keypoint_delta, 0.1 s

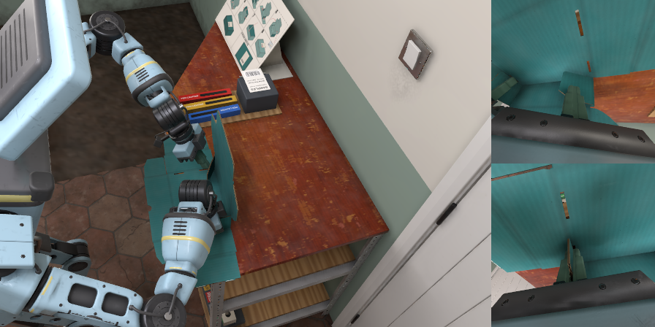R 4 1103 605, 28 96 7, -29 1 96, 2. L -44 1053 795, 48 87 -13, 27 0 96, 0. Base. Camera 1120, 6 79 61, 100 -8 0

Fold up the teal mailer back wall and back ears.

R500512504499499494501501485 L493461486512493503513493502 B500500500
